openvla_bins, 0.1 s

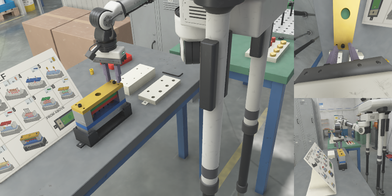R -123 -71 1080, 10 82 56, -93 -12 34, 32. Base. Camera 698, -10 -82 -56

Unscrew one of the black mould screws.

128 129 129 128 128 128 75 128 128 128
